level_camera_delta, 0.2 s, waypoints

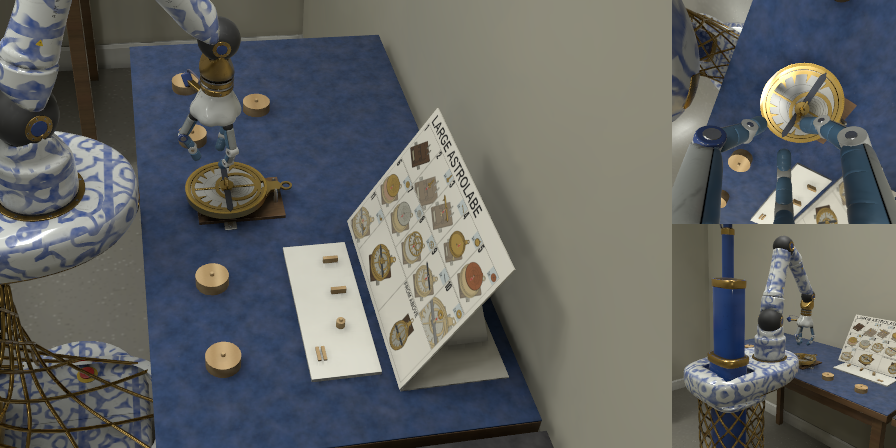R -161 1124 1430, -6 100 1, 98 6 20, 43, tips 0 -30 147, 25 15 147, -25 14 147. Base. Camera 1266, 4 67 74, 100 -6 0

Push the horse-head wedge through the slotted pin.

R469468492500500501508t500498500i504502500m496502500
